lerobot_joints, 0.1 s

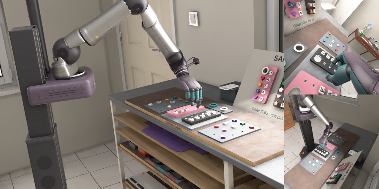R joints 16 61 34 94 93 -62 -44, 581 -34 83, 0 0 -100, 35 -94 0, 13, tips 15 27 125, 15 66 126, 6 44 74, -10 40 66, -21 39 59. Torso joints 831. Base. Camera 144 -1604 639, 12 95 -29, 98 -16 -10
{"j1.pos": 16.2, "j2.pos": 60.9, "j3.pos": 33.5, "j4.pos": 93.5, "j5.pos": 93.0, "j6.pos": -62.0, "j7.pos": -43.8, "grip.pos": 14, "thumb_x.pos": 15.3, "thumb_y.pos": 26.7, "thumb_z.pos": 124.6, "index_x.pos": 15.4, "index_y.pos": 66.0, "index_z.pos": 125.5, "middle_x.pos": 6.4, "middle_y.pos": 43.9, "middle_z.pos": 74.0, "ring_x.pos": -10.0, "ring_y.pos": 40.3, "ring_z.pos": 66.0, "little_x.pos": -21.0, "little_y.pos": 38.6, "little_z.pos": 59.5, "t1.pos": 830.5, "forward.pos": 0.0, "left.pos": 0.0, "turn_left.pos": 0.0}

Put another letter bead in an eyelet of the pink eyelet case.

{"j1.pos": 20.5, "j2.pos": 62.5, "j3.pos": 32.0, "j4.pos": 87.6, "j5.pos": 92.5, "j6.pos": -58.9, "j7.pos": -51.4, "grip.pos": 14, "thumb_x.pos": 15.4, "thumb_y.pos": 26.0, "thumb_z.pos": 124.6, "index_x.pos": 15.2, "index_y.pos": 66.3, "index_z.pos": 125.8, "middle_x.pos": 6.4, "middle_y.pos": 44.0, "middle_z.pos": 73.7, "ring_x.pos": -10.0, "ring_y.pos": 40.3, "ring_z.pos": 66.0, "little_x.pos": -21.4, "little_y.pos": 38.7, "little_z.pos": 58.9, "t1.pos": 830.6, "forward.pos": 0.0, "left.pos": 0.0, "turn_left.pos": 0.0}
